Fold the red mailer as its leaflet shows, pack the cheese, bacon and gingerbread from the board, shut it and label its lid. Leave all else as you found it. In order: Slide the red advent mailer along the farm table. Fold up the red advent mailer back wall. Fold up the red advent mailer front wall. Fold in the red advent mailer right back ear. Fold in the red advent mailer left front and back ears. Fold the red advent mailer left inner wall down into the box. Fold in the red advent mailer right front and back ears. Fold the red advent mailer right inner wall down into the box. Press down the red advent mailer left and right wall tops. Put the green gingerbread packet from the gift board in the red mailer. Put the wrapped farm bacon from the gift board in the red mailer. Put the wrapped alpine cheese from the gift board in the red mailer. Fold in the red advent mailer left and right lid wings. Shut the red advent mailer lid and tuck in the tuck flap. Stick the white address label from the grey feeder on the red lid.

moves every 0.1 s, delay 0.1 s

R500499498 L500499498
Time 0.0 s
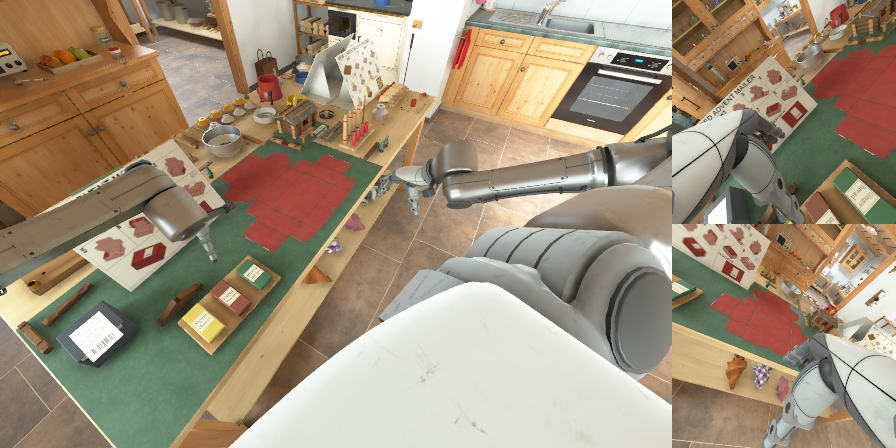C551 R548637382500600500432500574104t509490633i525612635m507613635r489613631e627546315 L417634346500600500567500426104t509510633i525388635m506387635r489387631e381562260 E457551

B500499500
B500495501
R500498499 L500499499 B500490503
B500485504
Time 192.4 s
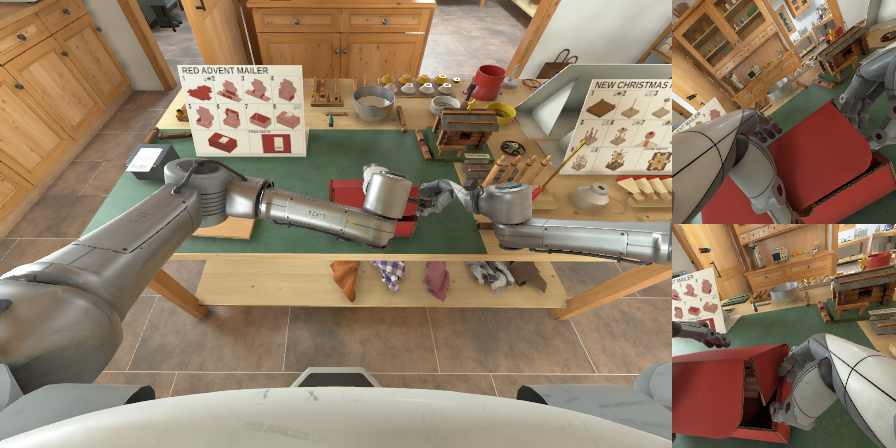C554 R560639367429570502515513598039t514524633i525580635m506580635r489582632e643563281 L530631366500598519499519402104t508518628i525379630m507378631r489379627e440581328 E500554

Lt500499500
hold
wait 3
L500502506504500500500
L500503510508500500500
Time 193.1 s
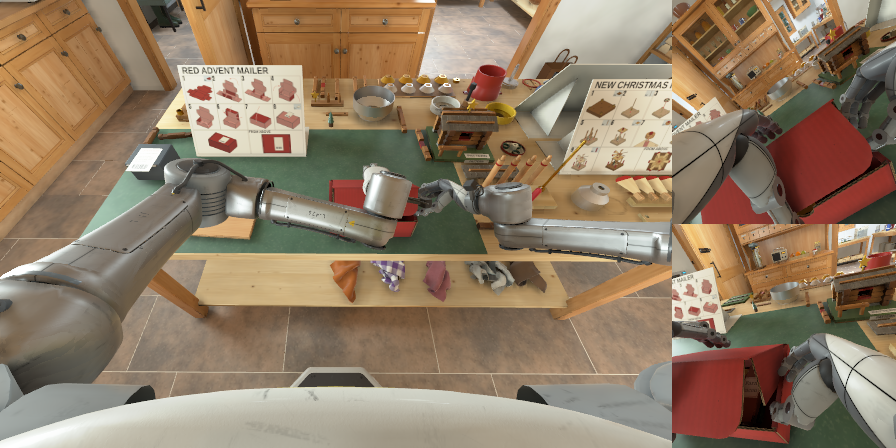C554 R560639367429570502515513598039t514524633i525580635m506580635r489582632e643563281 L530631366500598519499519402104t508518628i525379630m507378631r489379627e440581328 E500554

L500504511509500500500
L499503511510500500500
L499503512511500500500
L500502511511500499500e502500500
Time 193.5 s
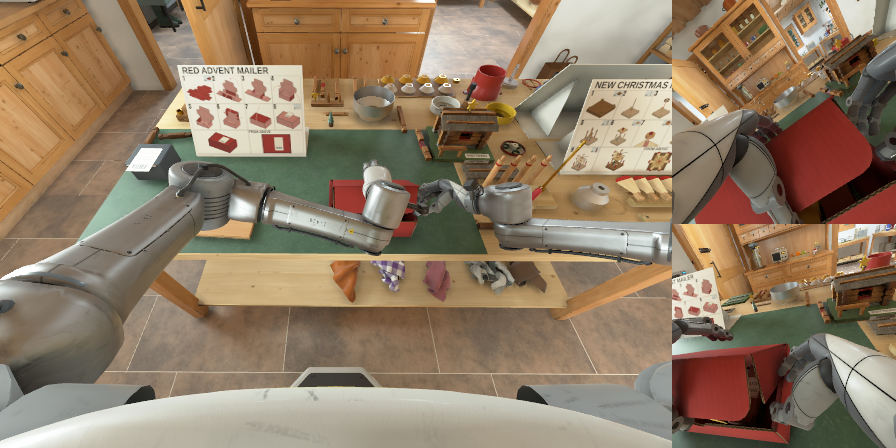C554 R560639367429570502515513598039t514524633i525580635m506580635r489582632e643563281 L530632371500594533499533406104t508518628i525379630m507378631r489379627e441583327 E500554

L500501507507501499500t500500501e501500500
Le500500500
hold
hold
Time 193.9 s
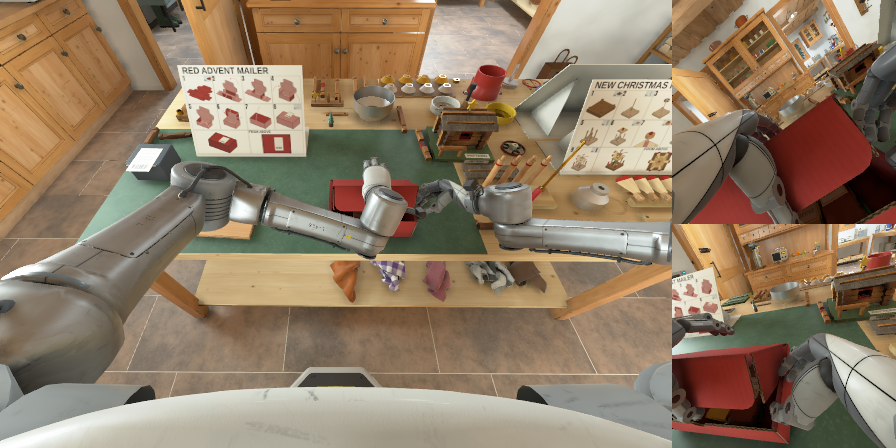C554 R560639367429570502515513598039t514524633i525580635m506580635r489582632e643563281 L530632374501591540498540409104t508520628i525379630m507378631r489379627e442583327 E500554

Lt500497501
hold
Lt501496501
hold
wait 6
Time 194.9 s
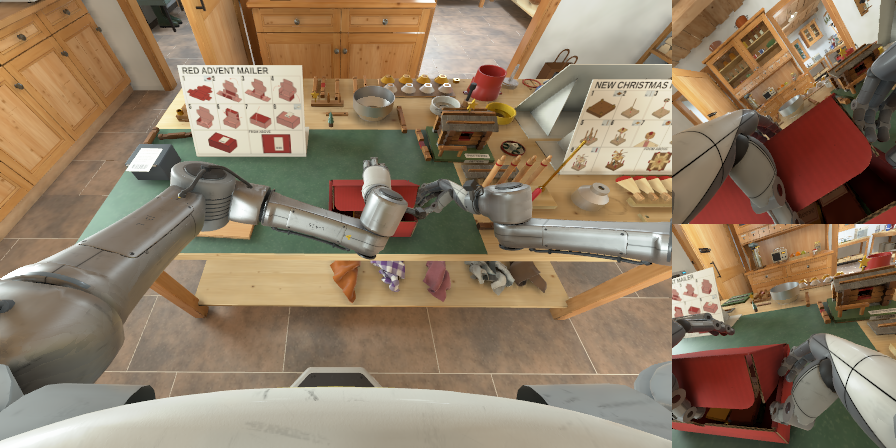C554 R560639367429570502515513598039t514524633i525580635m506580635r489582632e643563281 L530632374501591540498541409104t508518628i525379630m507378631r489379627e441583327 E500554

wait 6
Lt500499501
hold
hold
hold
hold
L499500499i500501501m500503501r500502501
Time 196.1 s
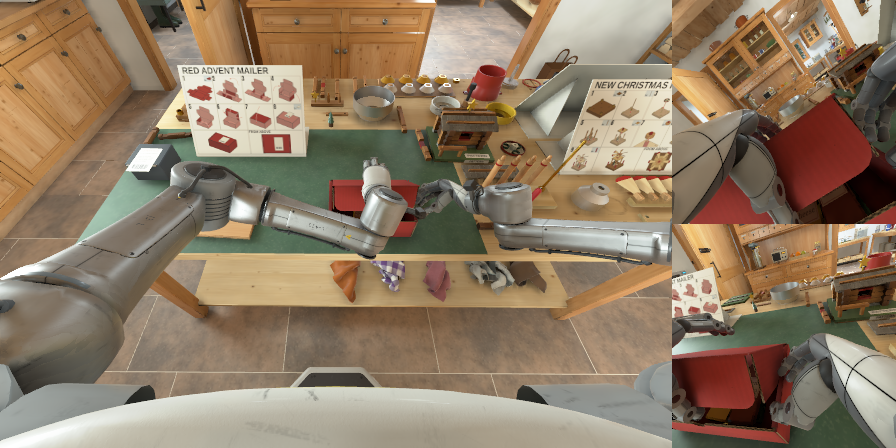C554 R560639367429570502515513598039t514524633i525580635m506580635r489582632e643563281 L530632374501591540498540409104t508520628i525379630m507378631r489379627e441583327 E500554

L499499497t500494502m500502500r500504503
L499499497t500490503i500504501m500503500r500505503
L499500497t500491503i500504501m500502500r500505503
L499500497t500493503
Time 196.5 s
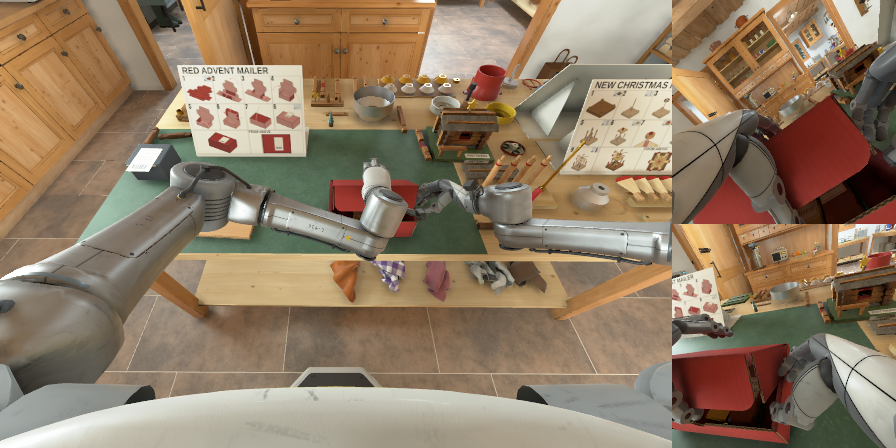C554 R560639367429570502515513598039t514524633i525580635m506580635r489582632e643563281 L530632373501591540498540409104t508515629i525382631m507381631r489383630e441583327 E500554

L499500497t499495502
L499500497t499496501
L499500497t499497500
L499501497t499497500m500501501
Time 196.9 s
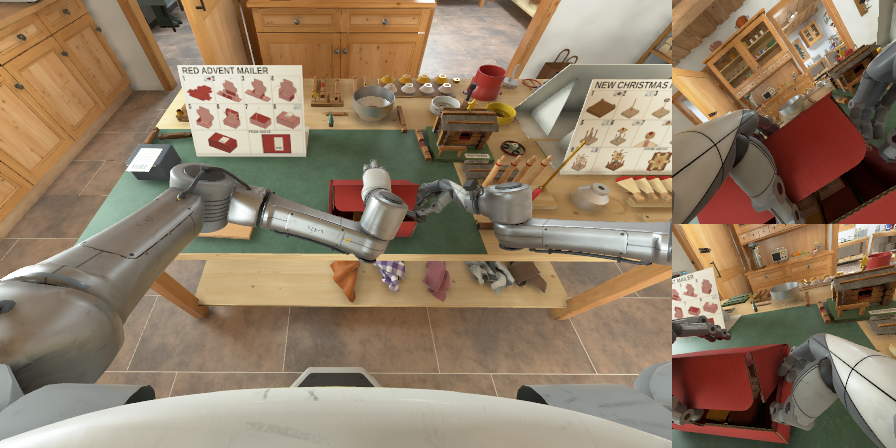C554 R560639366429570502515513598039t514524633i525580635m506580635r489582632e643563281 L530631371501591540498540409104t509511631i525384632m507382631r489385631e441584327 E500554

L499502498t499497501
L499502498t499498501
L499502498t499497501i500501501
L499502499496499500500t499495501i500502501m500501500r500501500
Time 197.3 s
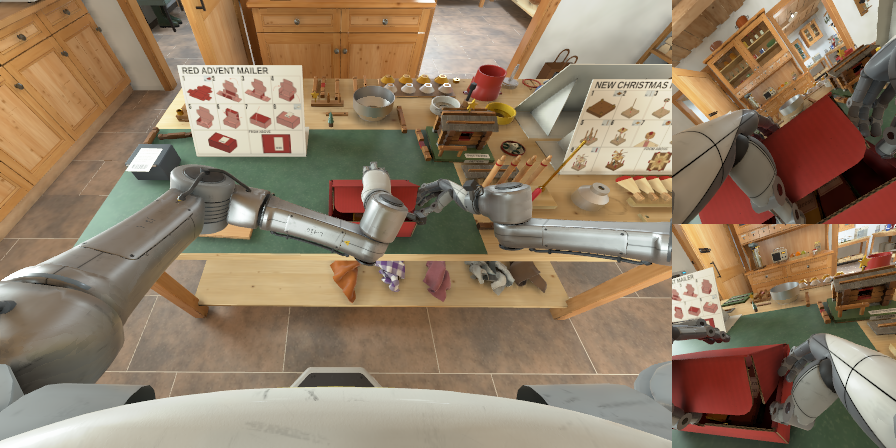C554 R560639366429570502515513598039t514524633i525580635m506580635r489582632e643563281 L530632370501591540498540409104t509510632i525384632m507383632r489385631e441584327 E500554

L500503501492500500500t499494501i500504502m500502501
L500503501491500500500t499493501i500504501m500503501r500502501e500494503
L500503501492500500500t499493501i500504501
L500502501494500500500t500486504i500509504m500509503r500504500
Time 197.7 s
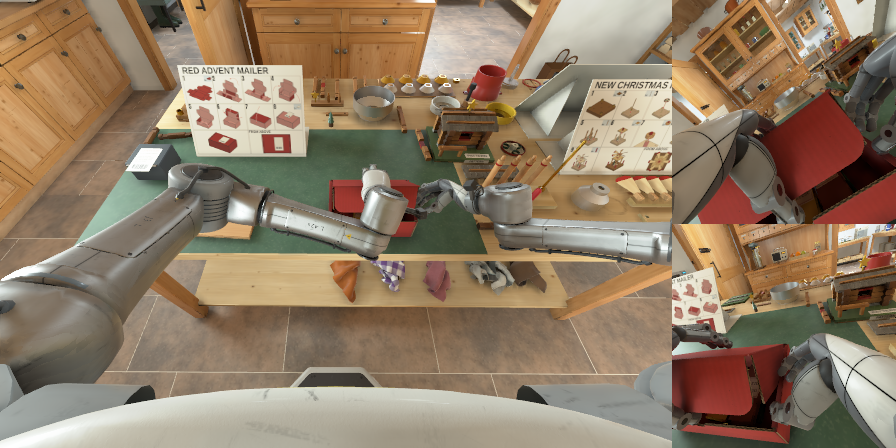C554 R560639367429570502515513598039t514524633i525580635m506580635r489582632e643563281 L530633369501595532499532405104t509507632i525387633m507385633r489386631e441583327 E500554

Lt500486503i500511504m500511503r500507500
Lt500487502i500513503r499509500
Lt499489501i500513502m500509501r499508500
Lt499492500r500503501
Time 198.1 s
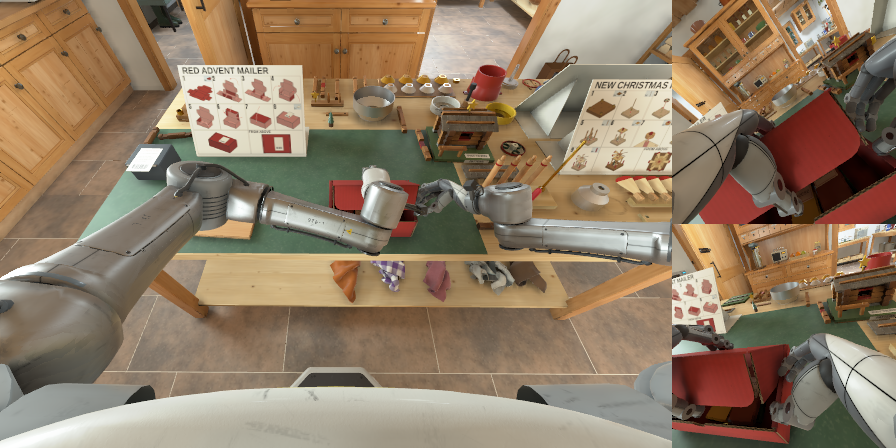C554 R560639367429570502515513598039t514524633i525580635m506580635r489582632e643563281 L530633370501596529499529404091t511498635i525391635m507391635r489393631e441583327 E500554

Lt498492500i500508501r500503501
Lt498492500
Lt498492501i499508502r500502500
Lt497496500i499507501m500505500
Lt497500500i500505501m500504500r500501500
Lt497502499i500503501m500503500
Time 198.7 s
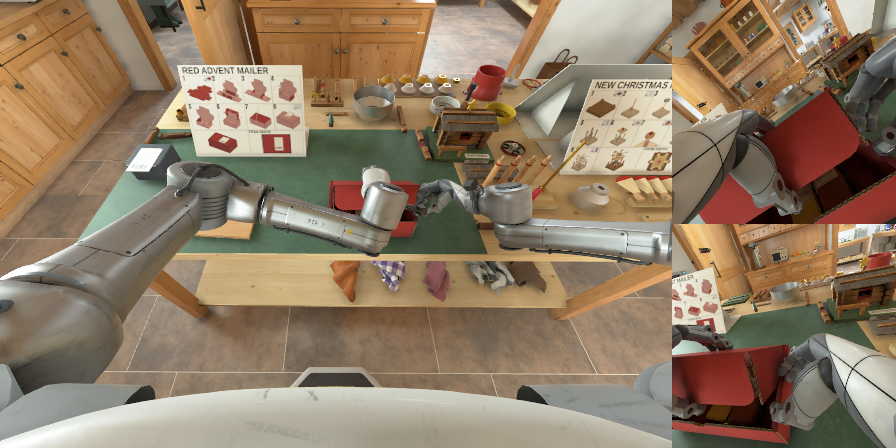C554 R560639367429570502515513598039t514524633i525580635m506580635r489582632e643563281 L530633370501596529499529404089t511497635i525392635m507392635r489394631e441583327 E500554

Lt497502500i500502501m500502501
Lt498501500
Lt498499500m500502501r500500501
Lt498494500i500505501
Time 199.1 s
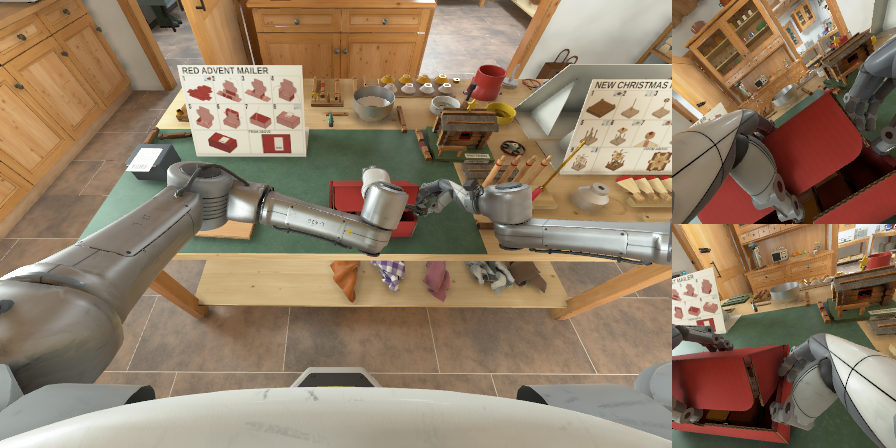C554 R560639367429570502515513598039t514524633i525580635m506580635r489582632e643563281 L530633370501596529499529404096t510504634i525392635m507392635r489394631e441583327 E500554

Lt498489501i500507501m500504500
Lt498487501r500499500
Lt498491501i500506501
Lt497496500i500504501
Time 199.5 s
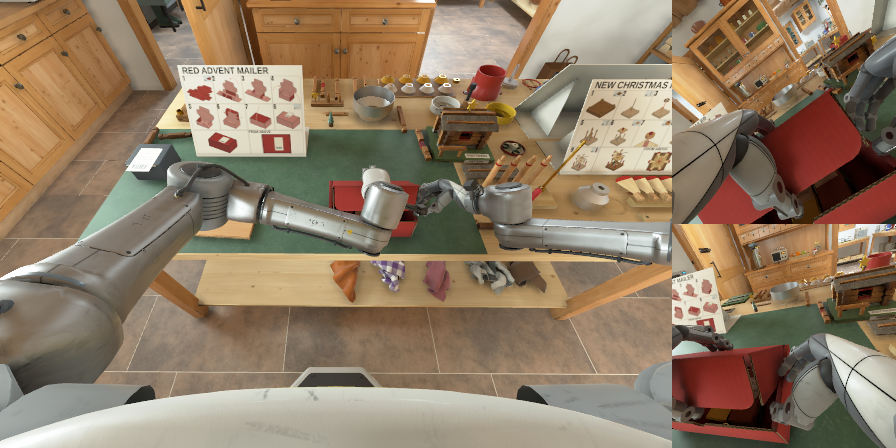C554 R560639367429570502515513598039t514524633i525580635m506580635r489582632e643563281 L530633370500596529499529404093t510500634i525392635m507392635r489393632e441583327 E500554

Lt497500500i500503501m500503501
Lt497501500m500502501r500499500
Lt498501500i500503501
Lt498498500
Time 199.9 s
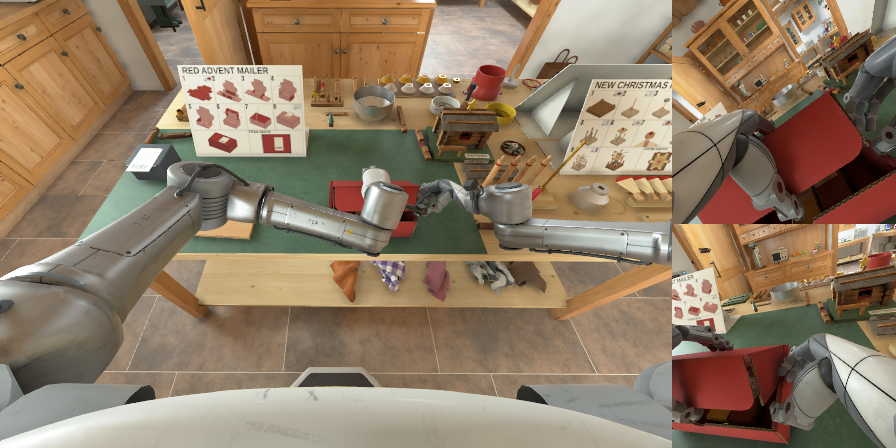C554 R560639367429570502515513598039t514524633i525580635m506580635r489582632e643563281 L530633370501596528499528404096t510503634i525391635m507391635r489392632e441583327 E500554

Lt498493501i500505501m500503500
Lt499489501i500507501m500504500
Lt498490501
Lt498492501i500506502
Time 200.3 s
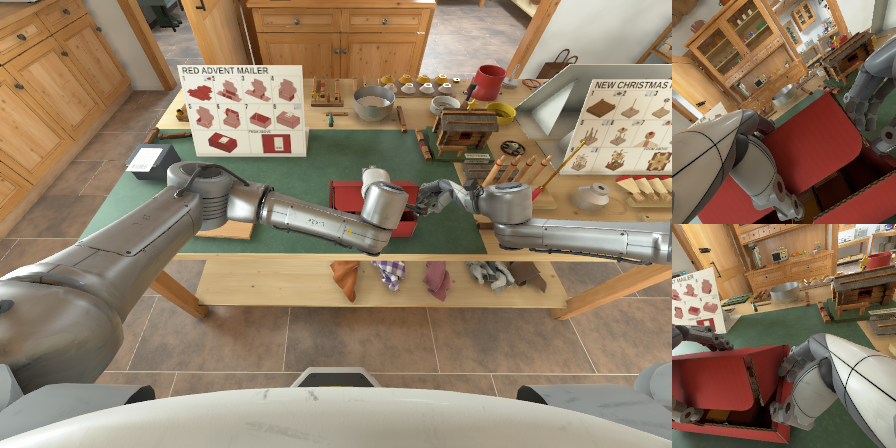C554 R560639367429570502515513598039t514524633i525580635m506580635r489582632e643563281 L530633370501596528499528404095t510502634i525392635m507391635r489391632e441583327 E500554

Lt498497500i500504501
Lt497499500m500503501r500499500
Lt497499500i500503501
Lt498499500i500503501m500502501
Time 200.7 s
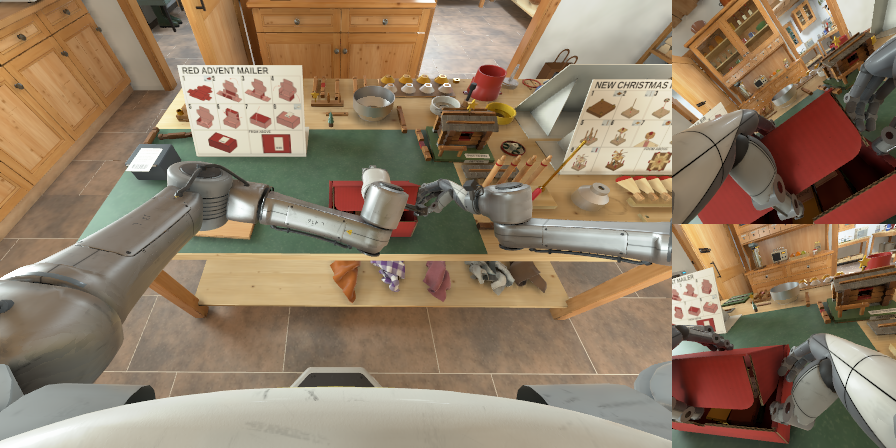C554 R560639367429570502515513598039t514524633i525580635m506580635r489582632e643563281 L530633370501596528499528404094t510501634i525391635m507391635r489391632e441583327 E500554

Lt498498500i500504501r500499500
Lt498494500i500506501m500503500
Lt498491501i500507501m500504500
Lt498491501i500506501
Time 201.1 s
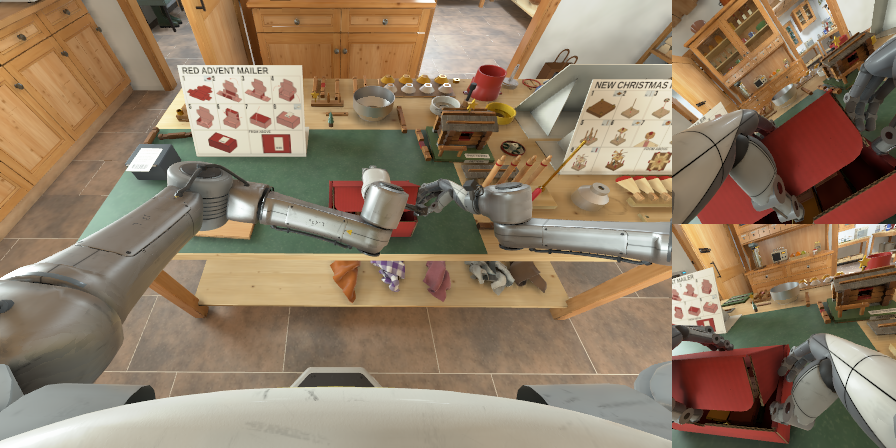C554 R560639367429570502515513598039t514524633i525580635m506580635r489582632e643563281 L530633370501596528499528404096t510503634i525391635m507391635r489390632e441583327 E500554

Lt498495501i500504501r500499500
Lt497498500i500503501m500503501
Lt497500500m500502501
Lt497499500i500503501r500499500
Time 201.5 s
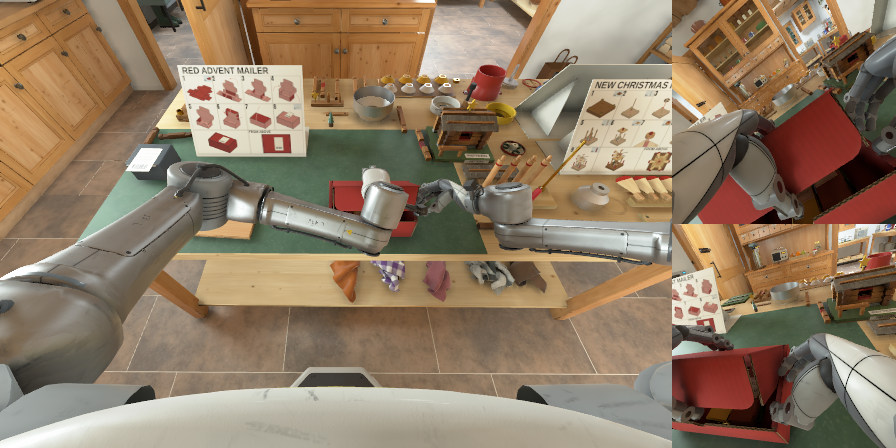C554 R560639367429570502515513598039t514524633i525580635m506580635r489582632e643563281 L530633370501596528499528404094t510501634i525391635m507391635r489389632e441583327 E500554

Lt497497500i500504501
Lt498492501i500506501m500503500
Lt498489501i500507501m500504500
Lt498490501
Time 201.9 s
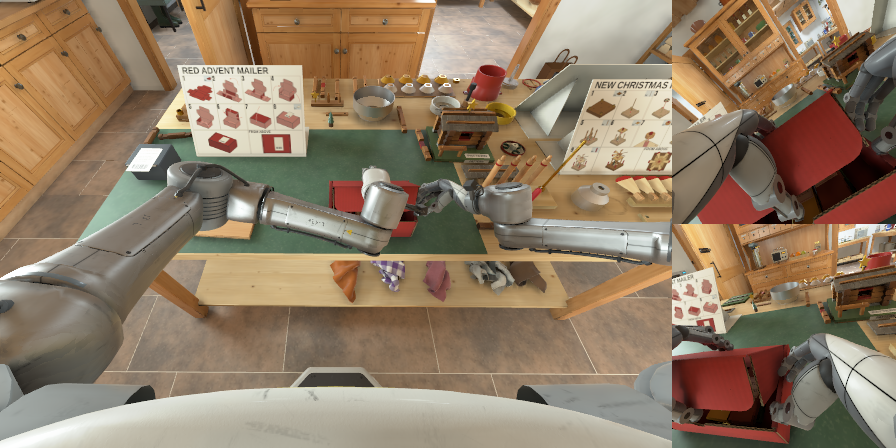C554 R560639367429570502515513598039t514524633i525580635m506580635r489582632e643563281 L530633370501596528499528404095t510502634i525391635m507391635r489388632e441583327 E500554

Lt497493501
Lt497497500i500505501
Lt497499500i500504501m500503501
Lt497500500i500503501
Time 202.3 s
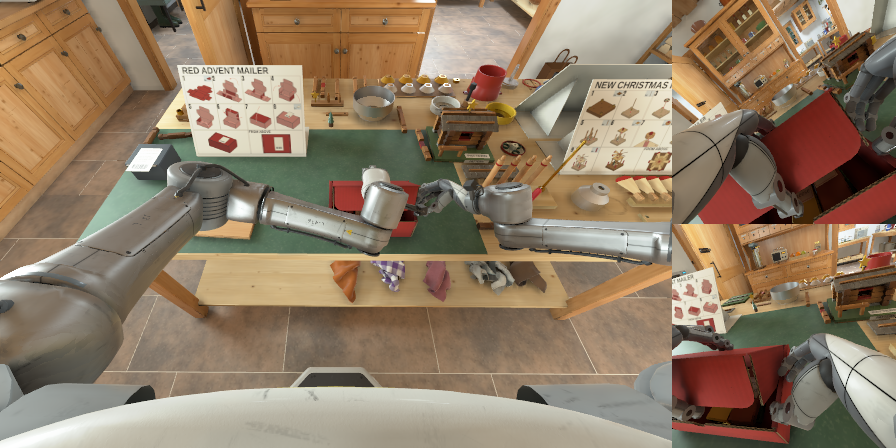C554 R560639367429570502515513598039t514524633i525580635m506580635r489582632e643563281 L530633370501596528499528404092t510500635i525391635m507391635r489388632e441583327 E500554

Lt497499500m500502501
Lt497497500i500504501
Lt497491500i499506501m500504500
Lt497488501i499508502m500505500
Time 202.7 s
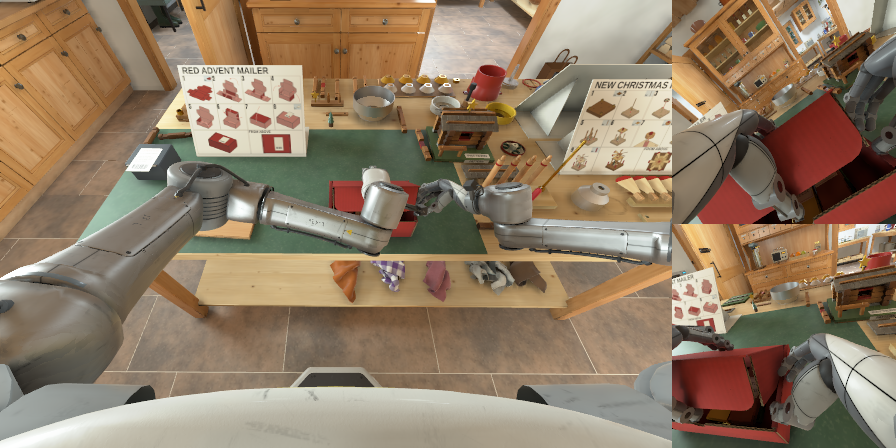C554 R560639367429570502515513598039t514524633i525580635m506580635r489582632e643563281 L530633370501596528499528404096t510503634i525391635m507391635r489388632e441583327 E500554

Lt497490501
Lt497495500i500505501m500504500
Lt496499500i500504501m500503501
Lt496501500
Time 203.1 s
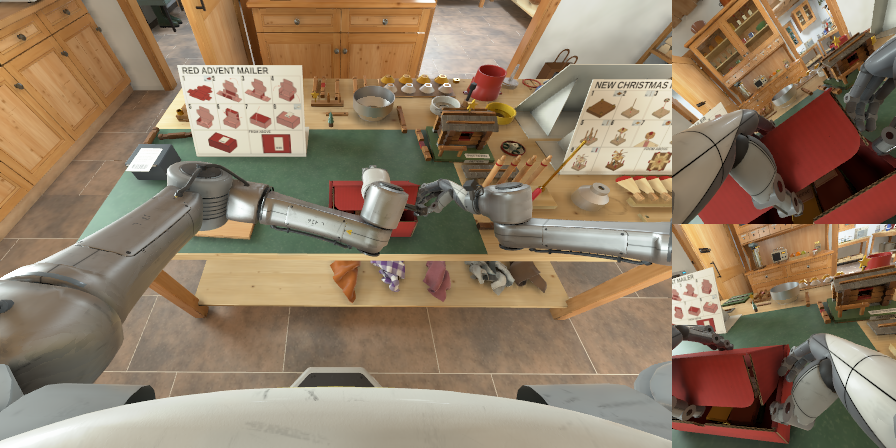C554 R560639367429570502515513598039t514524633i525580635m506580635r489582632e643563281 L530633370501596529499529404091t510499635i525391635m507391635r489388632e441583327 E500554

Lt497501500i500503501m500502501
Lt497498500i500504501
Lt497492500i500506501m500503500
Lt498487501i500508502m500505500r500501500
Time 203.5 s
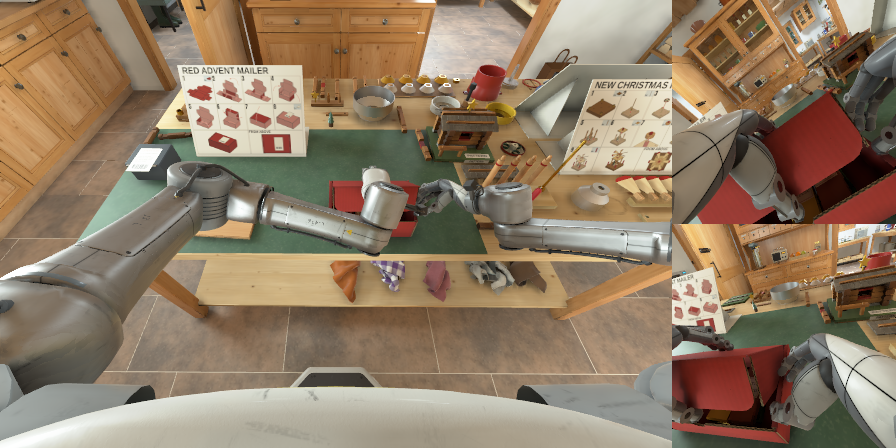C554 R560639367429570502515513598039t514524633i525580635m506580635r489582632e643563281 L530633370501596528499528404096t510503634i525391635m507391635r489388632e441583327 E500554

Lt497488501
Lt497495501i500504502m500503501
Lt498504500i500500501m500500501r500499500
Lt498508499i500497499m500497500
